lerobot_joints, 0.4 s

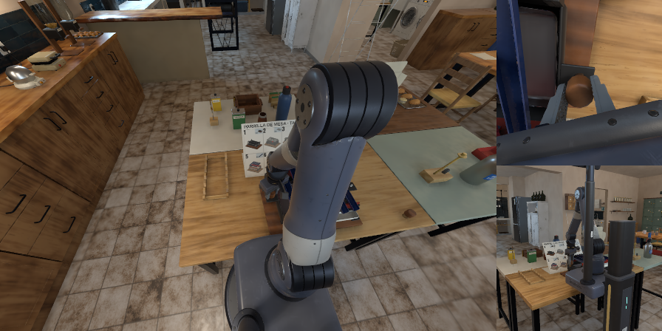R joints 1 26 122 0 32 154, 346 -6 144, 0 0 -100, -41 91 0, 34. Torso joints 535. Base. Head -8 52. Camera 15 143 793, 61 -9 -79, -14 -99 0
{"j1.pos": 1.4, "j2.pos": 26.4, "j3.pos": 121.8, "j4.pos": 0.3, "j5.pos": 31.8, "j6.pos": 154.2, "grip.pos": 31, "t1.pos": 534.5, "forward.pos": 0.0, "left.pos": 0.0, "turn_left.pos": 0.0, "pan.pos": -7.9, "tilt.pos": 52.0}

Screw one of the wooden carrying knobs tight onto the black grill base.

{"j1.pos": 1.1, "j2.pos": 26.6, "j3.pos": 121.8, "j4.pos": 0.2, "j5.pos": 31.6, "j6.pos": 157.1, "grip.pos": 0, "t1.pos": 534.4, "forward.pos": 0.0, "left.pos": -0.1, "turn_left.pos": 0.0, "pan.pos": -7.9, "tilt.pos": 52.1}
